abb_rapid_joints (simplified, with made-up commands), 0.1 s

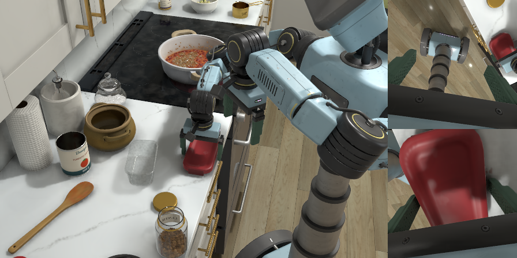R joints 23 59 -40 128 59 -97 4, 313 -285 20, 0 -1 -100, 75 -66 0, 110. L joints 111 12 -81 96 -67 100 -92, 357 -14 343, 0 0 -100, 0 -100 0, 110. Torso joints 382. Camera 848 681 1007, -36 -69 -63, -89 46 0
T_ROB_R: MoveAbsJ [23.0,58.9,-40.5,127.7,59.0,-97.2,3.6], v10, fine, tool0;
T_ROB_R: g_MoveTo 109.7;
T_ROB_L: MoveAbsJ [111.4,11.7,-81.4,95.8,-67.5,100.1,-92.2], v10, fine, tool0;
T_ROB_L: g_MoveTo 110.0;
Set_torso [382.2];

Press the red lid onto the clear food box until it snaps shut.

T_ROB_R: g_MoveTo 92.6;
